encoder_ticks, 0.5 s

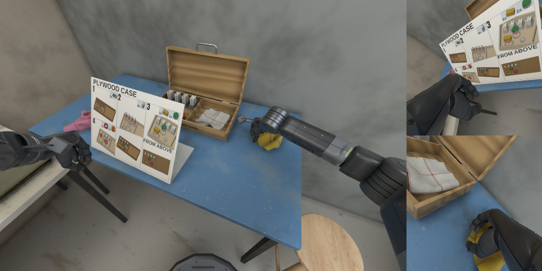R joints 68 40 -74 84 39 -65 59, 619 -233 23, 1 0 -100, 99 -16 1, 27, tips 15 26 124, 23 67 125, 6 68 125, -10 40 65, -21 39 59. L joints 73 92 -64 138 65 -70 56, 373 342 177, 0 0 -100, -100 -8 0, 17, tips 15 -31 124, 21 -63 125, 4 -63 125, -13 -63 122, -28 -65 109. Torso joints 252. Base. Head 0 42. Camera 113 1 562, 69 0 -72, 0 -100 0
2826,2501,1211,3002,2490,1312,2717,27,15,26,124,23,67,125,6,68,125,-10,40,65,-21,39,59,2882,3093,1322,3614,2782,1251,2680,17,15,-31,124,21,-63,125,4,-63,125,-13,-63,122,-28,-65,109,252,0,0,2048,2048,2525

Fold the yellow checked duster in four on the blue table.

2814,2509,1211,3002,2484,1326,2718,27,15,27,124,23,68,125,7,68,125,-10,41,65,-21,39,59,2882,3093,1322,3614,2782,1251,2680,18,15,-30,125,21,-63,125,4,-63,126,-13,-62,122,-28,-65,109,252,0,0,2048,2047,2526
